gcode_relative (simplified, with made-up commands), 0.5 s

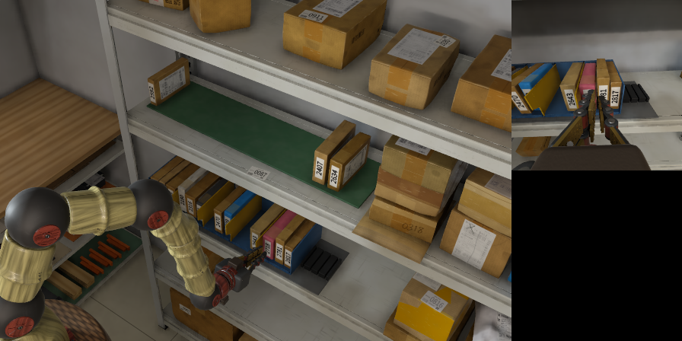R 695 -153 128, 94 1 -34, 1 -100 0, 5. Base. Camera -233 -796 1483, 61 43 -67, 58 -81 0

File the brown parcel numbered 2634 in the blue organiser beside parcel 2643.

G91 G1 X2.4 Y-50.2 Z107.9 A-0.1 B-0.2 C-0.8 S44.4
